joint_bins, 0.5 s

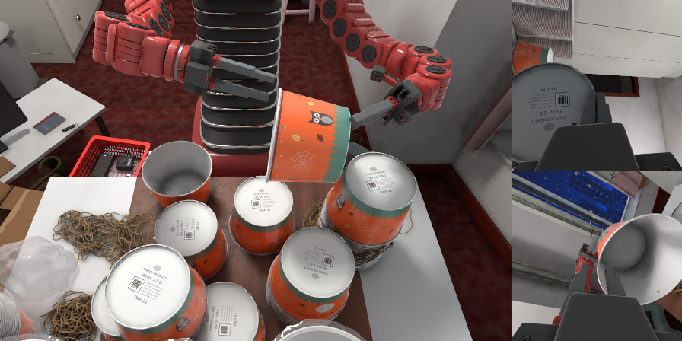R joints 39 18 -27 16 48 -33 13, 673 63 1002, 18 97 -18, 30 -23 -93, 24. L joints 52 17 -13 12 83 -29 23, 727 222 973, 57 -81 15, 7 23 97, 1. Torso joints 528. Camera 1151 30 1407, -59 3 -81, 2 100 2

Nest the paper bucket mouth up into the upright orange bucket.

123 128 128 127 124 131 121 58 128 128 128 128 128 128 128 2 128
